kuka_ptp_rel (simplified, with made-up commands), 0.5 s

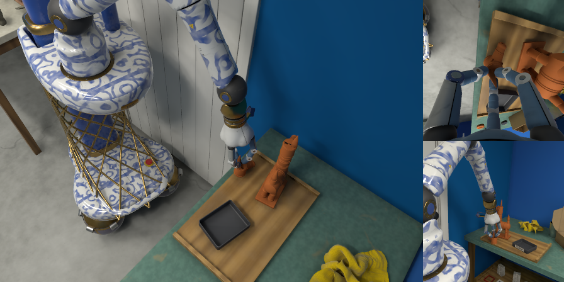R joints -30 47 -8 100 3 19 31, 556 203 72, 24 2 -97, 96 -14 24, 13, tips 0 -19 146, 9 6 147, -11 7 147. Torso joints 537. Camera 899 -218 883, -44 39 -80, 62 78 4

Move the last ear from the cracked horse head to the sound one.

GRIP(23.2)
SET_thumb({thumb_x 0.0, thumb_y 0.8, thumb_z 1.0})
SET_index({index_x 7.1, index_y 4.0, index_z 0.0})
SET_middle({middle_x -4.2, middle_y 2.2, middle_z -0.1})
